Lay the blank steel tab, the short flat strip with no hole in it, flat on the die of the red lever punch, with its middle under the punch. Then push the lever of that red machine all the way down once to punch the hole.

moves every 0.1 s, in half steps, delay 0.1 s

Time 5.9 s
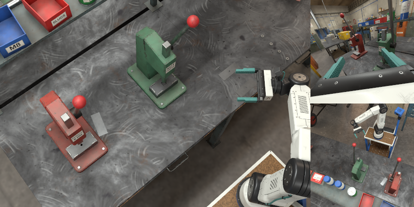C566 R593822414400507502502496600110

hold
R487506502499500496500
R465516504497502491500
R439528507494506484500
R420538510494508479500
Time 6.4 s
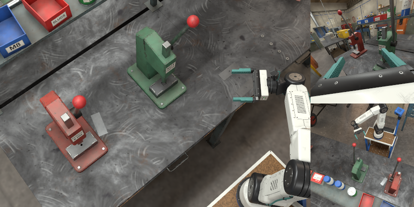C566 R587825415401512503503498600110

R409542512492508477500
R407544512492508477500
R405546509494510477500
R406546507494510477500
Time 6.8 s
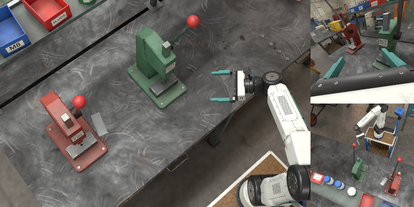C566 R567834417405529508509503600110

R406546507494512479500
R406546507493512481500
R407546506494512484500
R407546504496512484500
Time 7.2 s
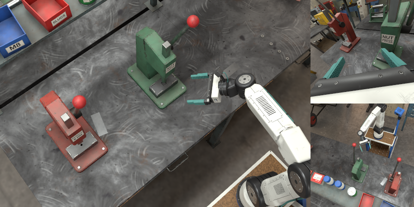C566 R544846419412545514519506598110

R407546504496512484500
R408546502496514486500
R408548502496514486500
R408548500497514489500
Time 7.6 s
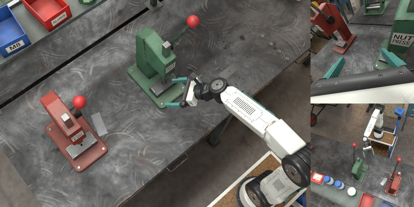C566 R523856419419555521529506596110

R408550500498514491500
R409550498498514491500
R409552498500514492500
R409552498502514494500
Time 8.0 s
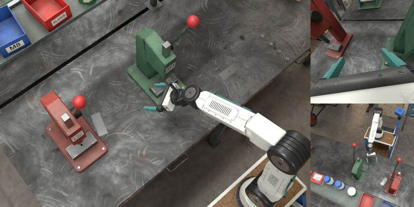C566 R505866419425560527538505593110

R411554497502514494500
R411556497501514496500
R413558497502514499500
R416560496502514499500
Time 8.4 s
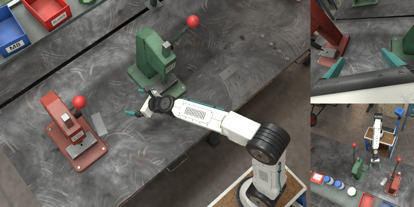C566 R486878418431562536547502588110

R416560494504514501500
R418560496503514503500
R420564497505514506500
R424568496507514506500
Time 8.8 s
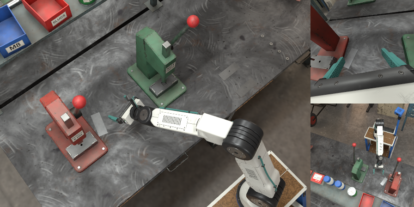C566 R468892417435561545557500582110

R430570498507512506500
R435574500506512508500
R450566500506510508500
R467552499505508506500
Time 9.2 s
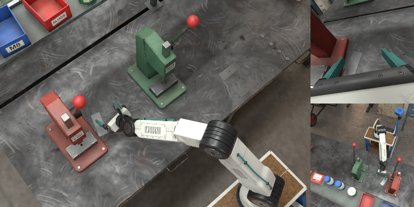C566 R452910417437555554565500576110

R485530502
R494512500
hold
hold
R500502500
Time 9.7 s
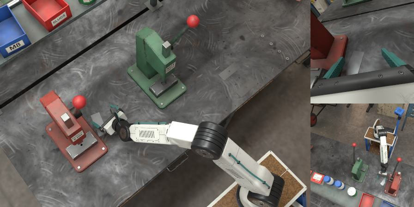C566 R449914417437554556566500575110

R494512500
R486524498
R486528498
R492526500
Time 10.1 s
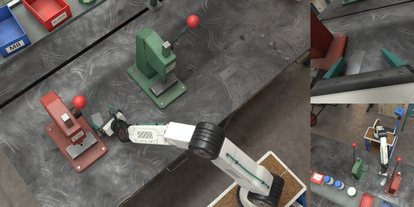C566 R447917417437554556566500575110

R496520499
R500510500
R502506499
R506504495
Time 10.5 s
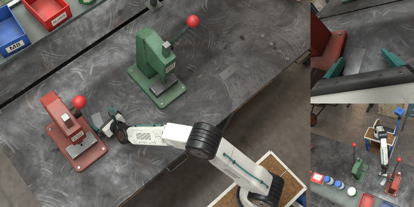C566 R447921417437554556566500575110

R506502493
R509502492
hold
R503504497500500500460
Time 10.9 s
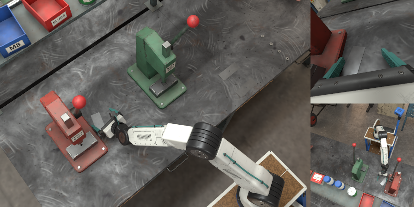C566 R448921415437554556567500575110

R502502499500500500460
R502502499500500500460
hold
R500504500499500498460
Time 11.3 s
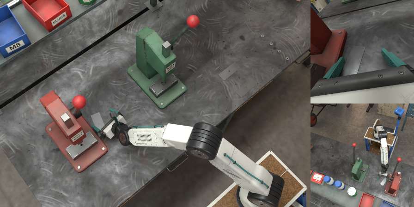C566 R448921415437553556566500575093

R499504502499500498460
R501504502500500500460
R501504502500500500490
R499502502500500500490
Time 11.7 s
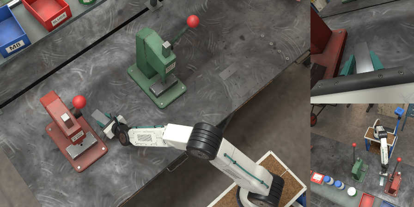C566 R448921415437553556566500575045

R499502502500500500490
hold
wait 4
R499490502499498498500
R500476500498494493500
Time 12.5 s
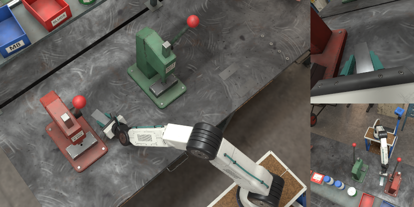C566 R448921415437554555566500575045

R499466498497484489500
R499468498494476486500
R499468498492470485500
R499468496494466486500
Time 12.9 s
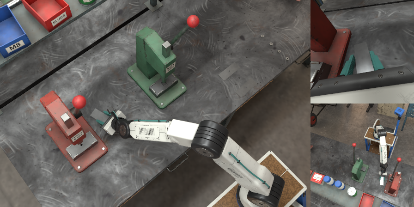C566 R448914415435563542552497585044

R501472496493466488500
R502474494494466492500
R504474495495464496500
R504476495494462498500
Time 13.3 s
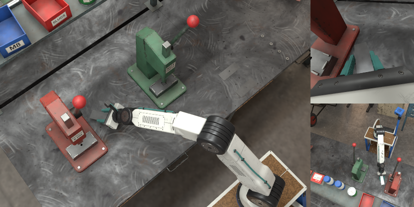C566 R448908413430569521528498596044

R508480494496462501500
R510482495495464503500
R511482493495464503500
R511488491496464505500
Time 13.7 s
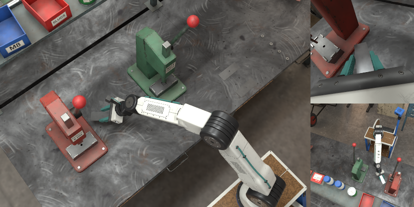C566 R450904412427568499499501600044

R512490489496464507500
R514492488496464507500
R515494486498464508500
R513494483497464510500
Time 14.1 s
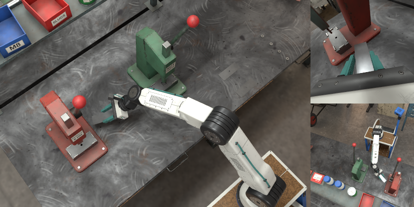C566 R453902409427564477472503596044

R512498481497464510500
R511500478497466510500
R511502476497466511500
R511500476497468511500
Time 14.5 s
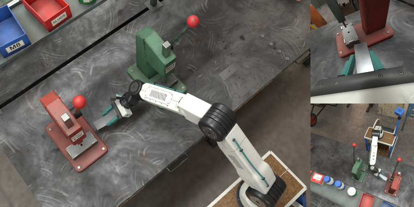C566 R456902404431558456447501585044

R508502481496474507500
R506500487498482506500
R504502493499490504500
hold
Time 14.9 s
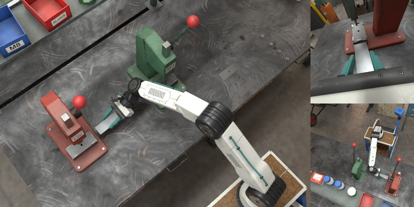C566 R457903401435554446436500577044

hold
hold
R485498487500502500500
R470498474
R457500462500504500500
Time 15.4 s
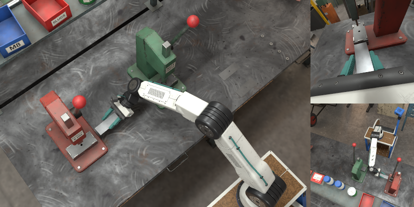C566 R455903399435554446436500577044

R448498457500506500500
R443498452
R443500452500502500500
R443500452
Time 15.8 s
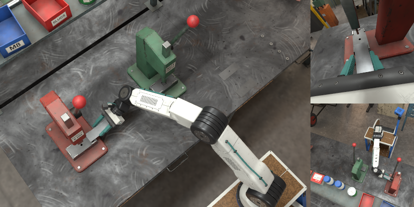C566 R445903391434554448438500578044

R445500454
R450500458
R457500462
R471502472
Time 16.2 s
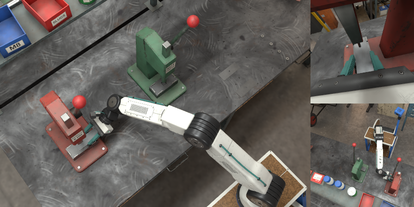C566 R433903381434554448438500578044

R480506484
R490510493
R495510494
R499508498
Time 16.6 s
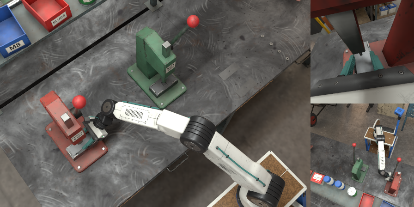C566 R428905376434554448438500579044

R500506500500500500518
R500504500
R500502500
hold
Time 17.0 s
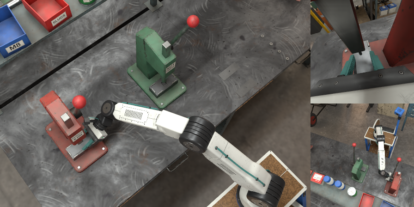C566 R428906376434554448438500579044

hold
hold
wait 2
R512486508
R526472518
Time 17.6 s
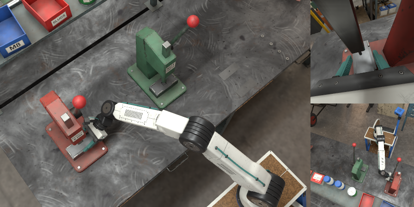C566 R428906376434554448438500579062

R544464536500502500500
R555470546500506500500
R549464540501518504500
R532462524503530505500
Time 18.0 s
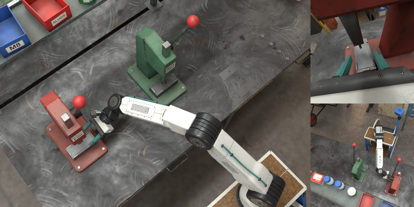C566 R438899384431553451442500581062

R526448510504534507500
R524436503506534508460
R523422494506536508460
R520412487503536509460
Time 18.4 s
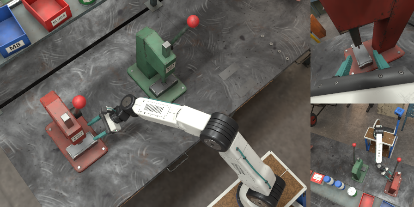C566 R443886386418550472464494593062

R520402483505534510463
R519400479505534510500
R518396476503534509500
R517396478503532509500
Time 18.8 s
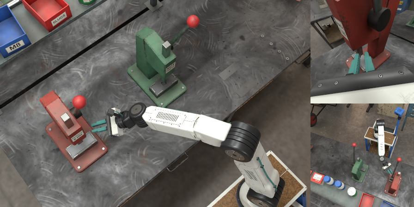C566 R448865382410544497491489599014

R516396475503530509500
R516396475502530509500
R516394475502528509500
R517396478502526507500
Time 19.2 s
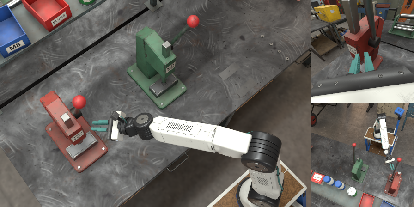C566 R451842377409537518515488598014

R518396476500524506500
R518396476497522503500
R518396476498522501500
R518398476498520501500
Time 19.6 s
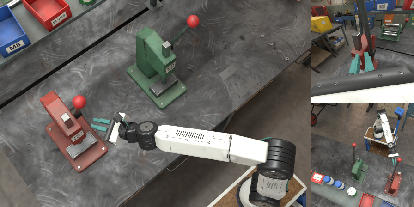C566 R455819372413534534533490594014

R517396478495518503500
R516396480496516501500
R516396482496516501500
R513396483494516500500
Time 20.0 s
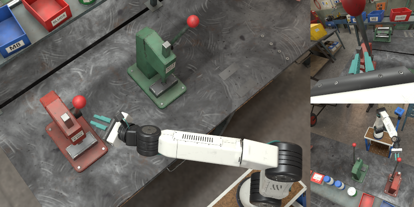C566 R459796367418535545545492589014

R507396490494514498500
R499396498494514498500
R480404513492516498500
R458418527492518498500
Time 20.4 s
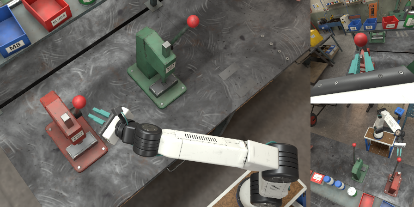C566 R460773366424538552555496583014

R441450543492516498500
R435478551494512500500
R442506547
R458522537
